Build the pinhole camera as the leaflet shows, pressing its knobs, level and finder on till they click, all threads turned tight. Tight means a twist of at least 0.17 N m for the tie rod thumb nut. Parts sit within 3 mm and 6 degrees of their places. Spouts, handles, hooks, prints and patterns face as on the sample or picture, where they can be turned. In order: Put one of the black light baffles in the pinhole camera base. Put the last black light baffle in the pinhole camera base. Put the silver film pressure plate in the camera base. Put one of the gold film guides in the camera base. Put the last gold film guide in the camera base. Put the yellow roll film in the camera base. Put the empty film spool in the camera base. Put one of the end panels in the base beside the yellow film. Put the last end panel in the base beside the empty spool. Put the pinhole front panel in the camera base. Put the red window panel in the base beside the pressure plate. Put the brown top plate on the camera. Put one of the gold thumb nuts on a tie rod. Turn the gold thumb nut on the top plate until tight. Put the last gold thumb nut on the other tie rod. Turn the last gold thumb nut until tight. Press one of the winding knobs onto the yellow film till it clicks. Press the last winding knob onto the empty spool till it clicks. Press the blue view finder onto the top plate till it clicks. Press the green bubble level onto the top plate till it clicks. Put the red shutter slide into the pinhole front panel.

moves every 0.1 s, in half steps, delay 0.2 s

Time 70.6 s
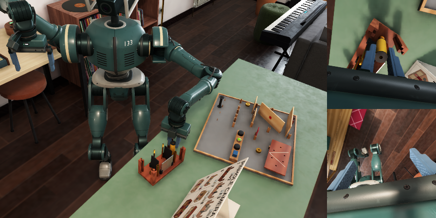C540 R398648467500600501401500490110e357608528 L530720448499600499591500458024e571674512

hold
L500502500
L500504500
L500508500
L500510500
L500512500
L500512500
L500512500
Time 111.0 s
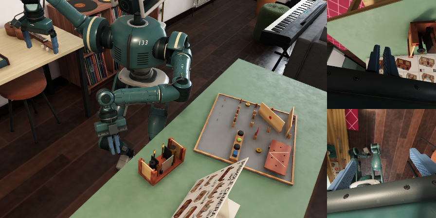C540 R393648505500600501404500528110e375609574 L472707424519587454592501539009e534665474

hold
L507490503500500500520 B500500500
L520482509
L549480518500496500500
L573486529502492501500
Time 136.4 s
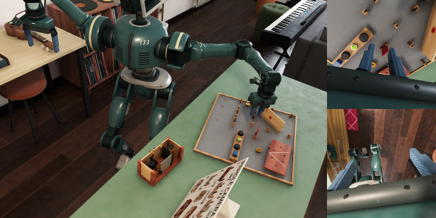C540 R393648507500600501405500530110e378608578 L630710493499600505597500523029e616664563

L596504540494480498500e497504512
L590508538497484497500e498502504
L581512534499490497500e503506493
L561522526499496497500e500506494
L541530517
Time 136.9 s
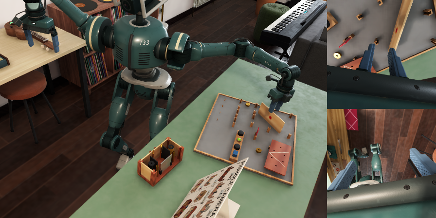C540 R393648507500600501405500530110e378609578 L655712504500600500591500541029e615664567

L518528508
L504522500
L500514500
hold
hold
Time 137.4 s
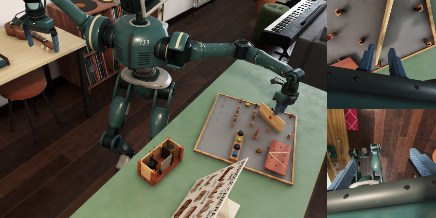C540 R393648507500600501405500530110e378608578 L663718506501600500591499541029e615665566

hold
L498506499500498500488
L498514499
L498520499499500502500
L498522499
L498516499
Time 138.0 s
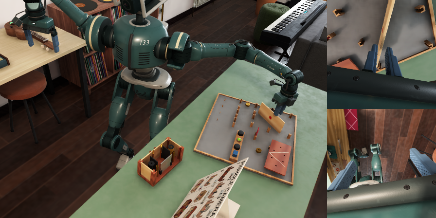C540 R393648507500600501405500530110e378608578 L662720506501600500591500542017e615666566

L500510500
hold
L500502500
L500500500500500500483
hold
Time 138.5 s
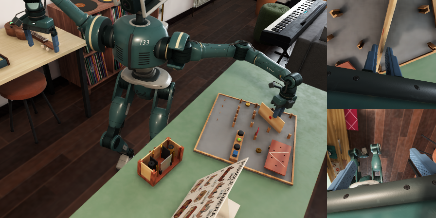C540 R393648507500600501405500530110e378608578 L662724506500600499591500542017e615666566

hold
hold
hold
hold
hold
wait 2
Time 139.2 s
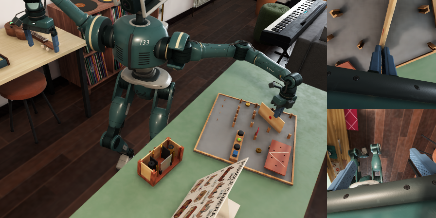C540 R393648507500600501405500530110e378608578 L662724506500600499591500542004e615666566

hold
L498486499
L496468498
L484448491500504500500e498492504
L467436480500506500500e501494503
L445438466500510500500
L425450455500516500500
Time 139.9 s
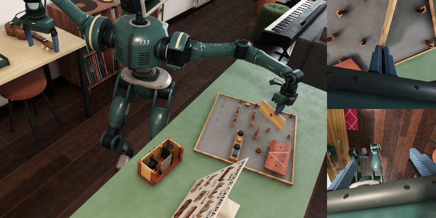C540 R393648507500600501405500530110e378608578 L661717506500600499591500541004e615665566

L413466448500520500500
L408478446499522502500
L406486445501524503500e505504474
L404492444502526501500e505506467
L404494444500526500500e506506461
